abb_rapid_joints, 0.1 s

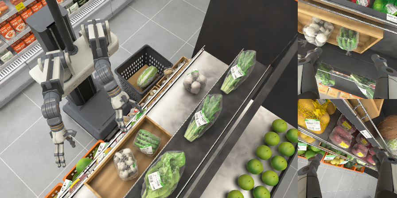R joints 34 117 49 0 -77 20, 526 -495 39, 53 -36 -77, 40 -69 60, 125, tips 0 -72 145, 12 71 147, -12 71 146. L joints -36 119 215 -20 -74 -45, 681 -190 158, 74 -12 -66, -8 96 -27, 123, tips 0 70 145, 12 -69 146, -12 -70 146. Torso joints 715. Camera 965 -473 1196, -25 36 -90, 77 63 3
T_ROB_R: MoveAbsJ [34.2,116.9,48.7,-0.2,-76.9,20.1], vmax, fine, tool0;
T_ROB_R: g_MoveTo 125.5;
T_ROB_R: Set_thumb [0.0,-71.8,145.3];
T_ROB_R: Set_index [11.5,70.8,146.8];
T_ROB_R: Set_middle [-11.5,70.8,146.5];
T_ROB_L: MoveAbsJ [-36.2,118.8,214.9,-20.5,-74.4,-45.0], vmax, fine, tool0;
T_ROB_L: g_MoveTo 122.8;
T_ROB_L: Set_thumb [0.0,70.3,145.3];
T_ROB_L: Set_index [11.5,-69.5,146.5];
T_ROB_L: Set_middle [-11.5,-69.6,146.2];
Set_torso [715.0];

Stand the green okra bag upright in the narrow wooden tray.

Stop;
